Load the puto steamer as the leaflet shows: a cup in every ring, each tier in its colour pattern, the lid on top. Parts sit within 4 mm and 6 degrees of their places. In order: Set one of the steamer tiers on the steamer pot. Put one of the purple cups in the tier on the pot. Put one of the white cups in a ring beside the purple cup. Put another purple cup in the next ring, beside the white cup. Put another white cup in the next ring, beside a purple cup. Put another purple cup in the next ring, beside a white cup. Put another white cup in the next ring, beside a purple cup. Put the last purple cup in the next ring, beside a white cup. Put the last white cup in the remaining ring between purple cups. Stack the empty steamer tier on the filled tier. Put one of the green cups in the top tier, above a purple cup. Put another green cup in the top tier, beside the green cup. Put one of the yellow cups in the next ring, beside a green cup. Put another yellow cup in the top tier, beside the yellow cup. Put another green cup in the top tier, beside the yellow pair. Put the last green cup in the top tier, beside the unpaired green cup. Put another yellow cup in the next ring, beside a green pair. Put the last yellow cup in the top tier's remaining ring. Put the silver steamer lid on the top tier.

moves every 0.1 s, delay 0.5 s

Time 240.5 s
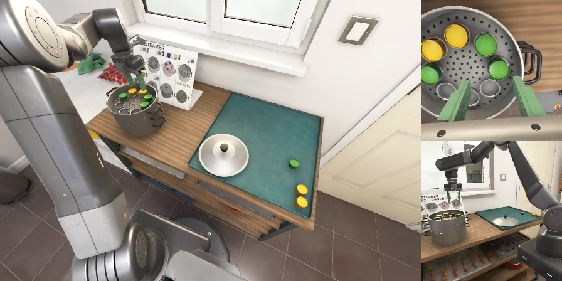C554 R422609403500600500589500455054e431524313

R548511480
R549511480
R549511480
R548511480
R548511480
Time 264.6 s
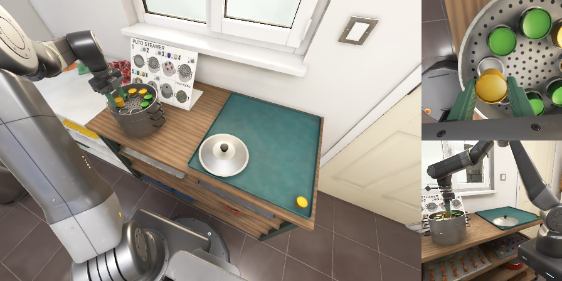C554 R401622391500600500546500589038e421524309

R501499499
hold
hold
hold
hold
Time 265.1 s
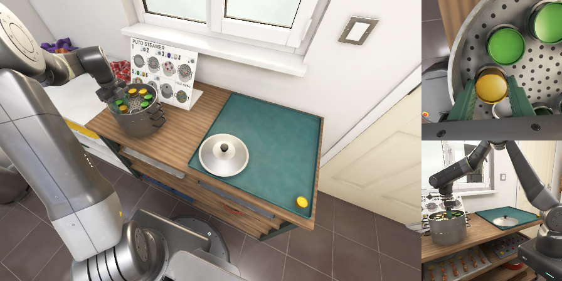C554 R401632391500600500546500589038e419527313

hold
R501486499
R502471498
R508459495
R516455490500501500505
R529463484500503500500
R540477478500505500500
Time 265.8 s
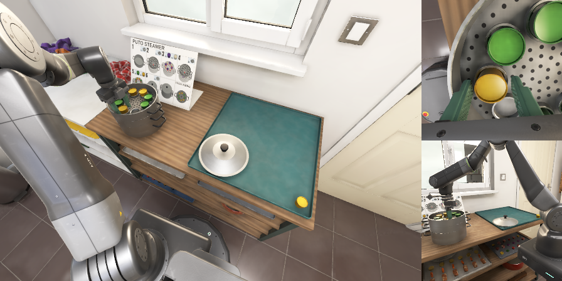C554 R401631391500600500546500589049e419527313

R547492475500508500500
R548502474500510500500
R548508475500512499500
R548510475500514499500
R547511474500514500500
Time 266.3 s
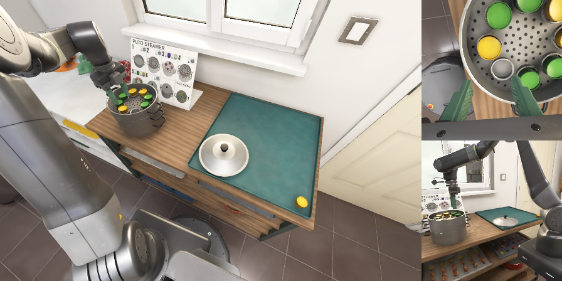C554 R411612386500600500548500587049e426519303

R547511474500514500500
R548511475500514499500
R548511475499515499500
R547510475499515500500
R547511475500514500500
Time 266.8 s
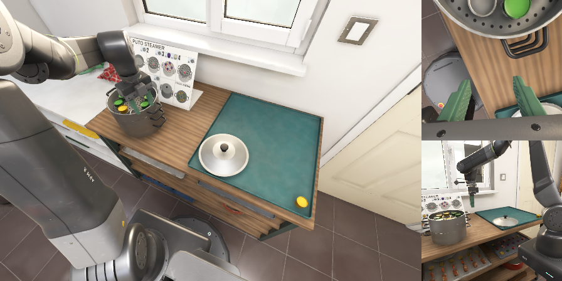C554 R437614373500600501567500575054e437512291

R547511475500514499500
R547511474500514499500
R547511475500514499500
R547511475500514499500
R547511475500514499500
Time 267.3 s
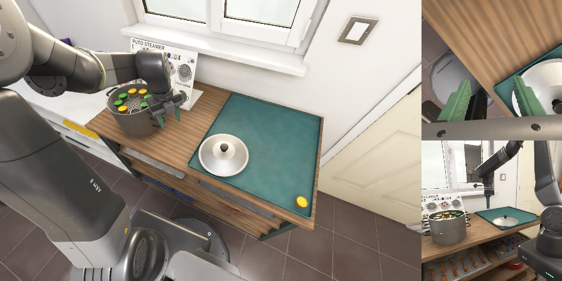C554 R464621359499600500585501553054e446510285

R548511475500514499500
R548511475499515499500
R547511476499515499500
R547511476500514499500
R547511475500514499500
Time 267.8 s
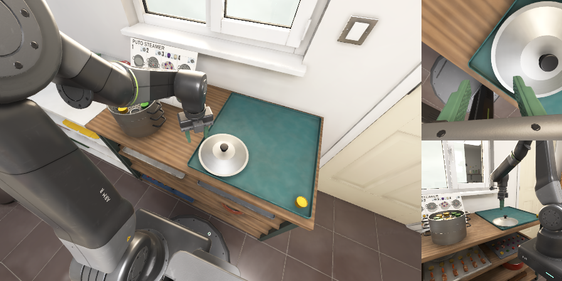C554 R490627345499600501596501529054e454509283

R548511475500514499500
R548511476500514499500
R547511476499514500500
R547511476499514500500
R548511476500514499500
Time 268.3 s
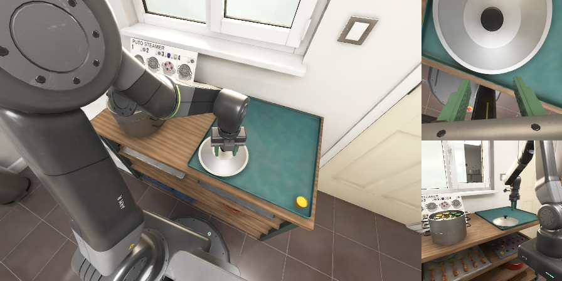C554 R516634332499600501600501501054e465512285

R547511476500514499500
R547511475499514499500
R547511475499514499500
R547511476500511499500
R546512476500509499500
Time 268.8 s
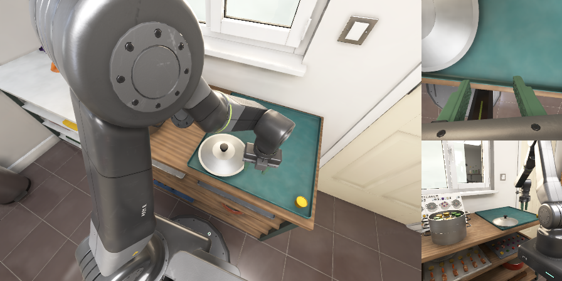C554 R543640318499600500597501474054e482517287

R543513477500506499500
R539513480500503499500
R528513485500502500500
R517513491
R507507496500500499500
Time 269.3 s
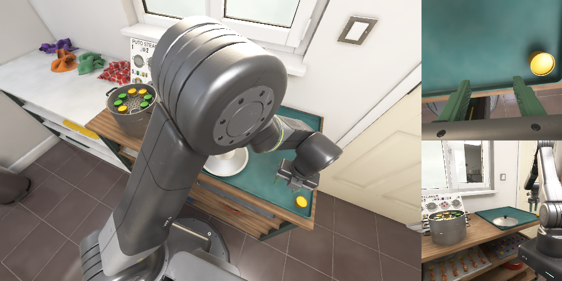C553 R569647305499600500587501452054e500526286

R501501499
hold
hold
hold
hold
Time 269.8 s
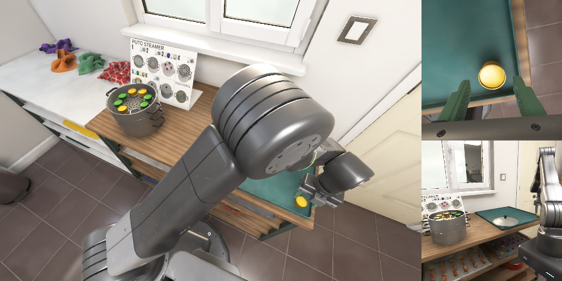C553 R585654297499600500585501447054e515536284

R498499500
R497499500
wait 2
R499509500
R499517500
R499519500
R499515500
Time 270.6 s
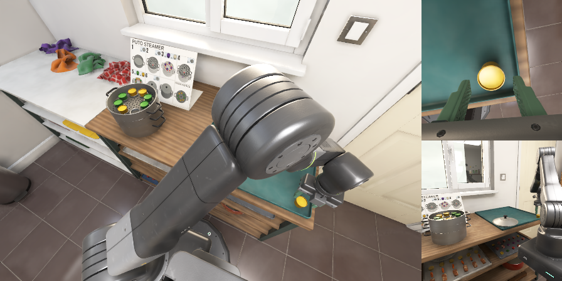C553 R585654297500600500585500447054e515536284

R498508500
hold
hold
R499499499500500500480
hold
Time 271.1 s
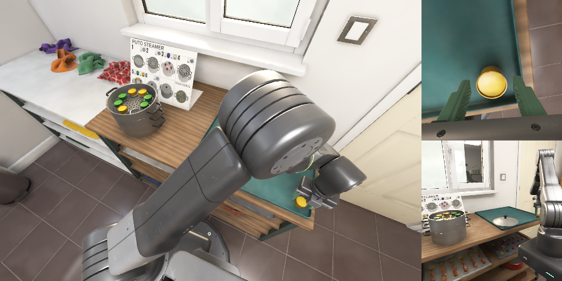C553 R585659297500600500585500447054e517539285

hold
hold
hold
hold
hold
R499499500500500500495
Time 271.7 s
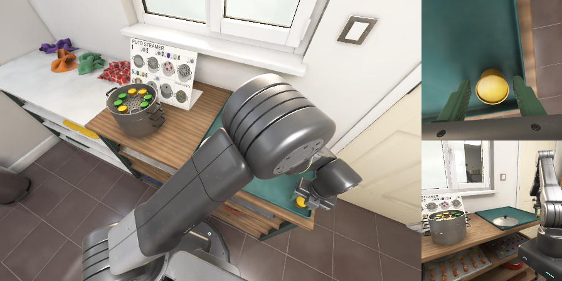C553 R585662297500600500585501447054e518540285

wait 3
R488496505
R475492512
R463487519500501499500
R456485523500503500500
R453484525500504500500
R453485525500505500500
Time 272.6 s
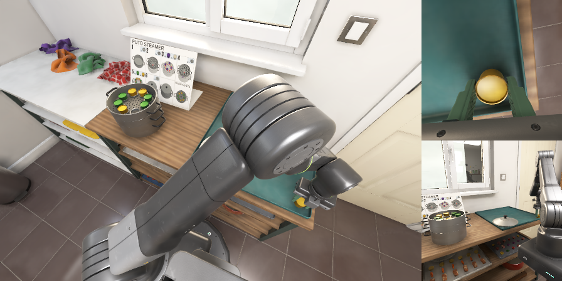C553 R584662297499600500585501447038e518540286

R452485525500506501500
R452485525500506501500
R452485524501506500500
R452484524501506500500
R452484525500506501500
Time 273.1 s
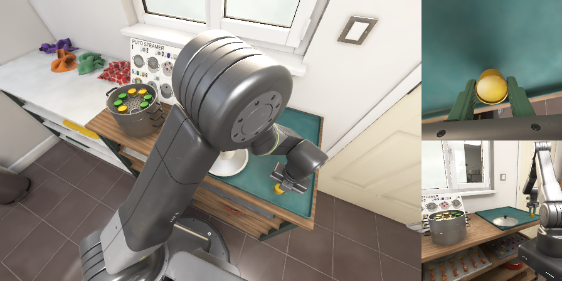C553 R563655309501600500582500443038e504530290

R452485525500507501500
R452485525500507501500
R452485525500506500500
R452485525500506500500
R453484525501506501500
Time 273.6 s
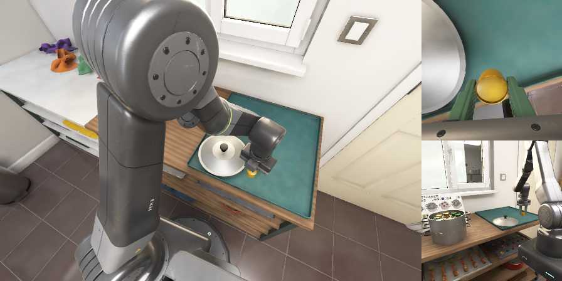C553 R537647323501600500575500434038e485520292

R453484525501506501500
R452485526500507501500
R452485526500507501500
R452485526500506500500
R452485525500506500500
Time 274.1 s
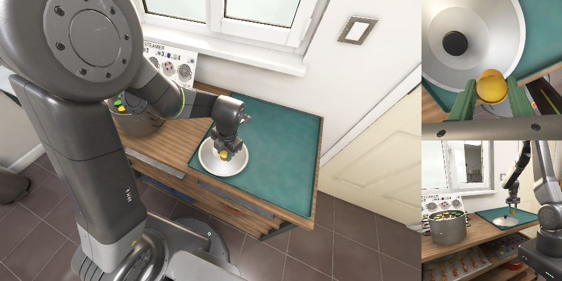C554 R511639337501600500566499425038e468514291

R453485526501506501500
R453485526501506501500
R452485526500507501500
R452485526500507501500
R453485526500506500500
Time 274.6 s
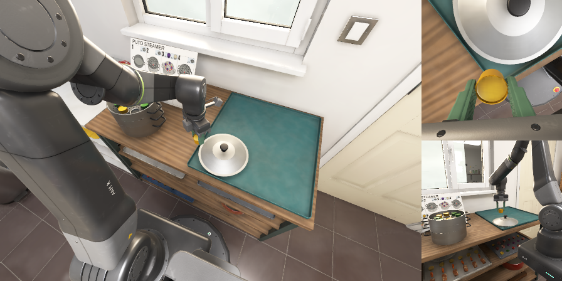C554 R487632350501600500557499418038e455511289

R453484525500506500500
R453484525501506501500
R453485525501506501500
R452486525500506501500
R452487526500505500500
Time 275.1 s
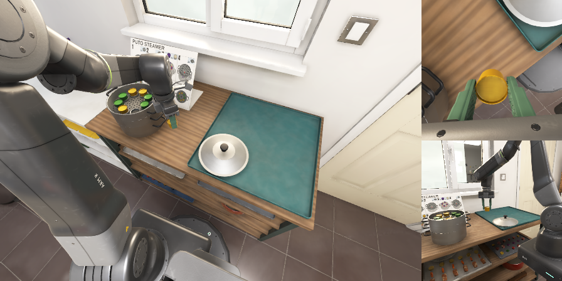C554 R459623365500600500545500411038e446511290

R453490525500504500500
R456498523500503501500
R462507520501502501500
R475515513
R488517506
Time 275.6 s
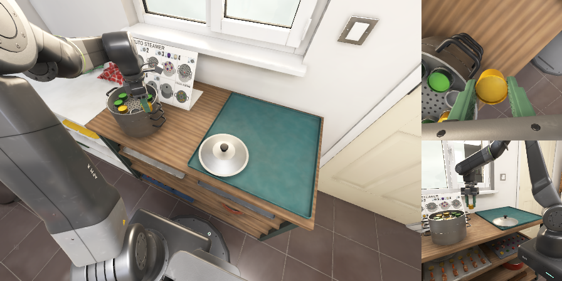C554 R433615379500600500535500406038e437514296

R497510501
R500503499
hold
hold
hold
